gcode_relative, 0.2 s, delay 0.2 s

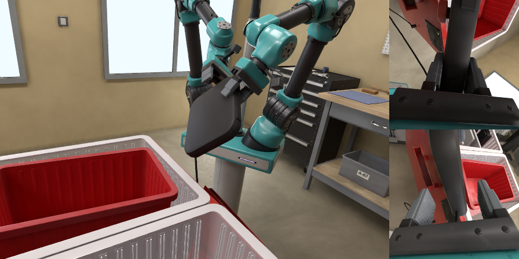R 486 57 415, 82 34 -46, 57 -55 61, 70. L 574 146 415, 43 -43 -79, 56 -56 61, 34. Camera 1297 385 618, -83 -40 -38, -46 88 8

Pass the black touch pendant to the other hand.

T1 G91 G1 X11.9 Y5.6 Z-5.7 A0.0 B0.0 C0.0 S50.0
T2 G91 G1 X0.0 Y0.0 Z0.0 A0.0 B0.0 C0.0 S0.3
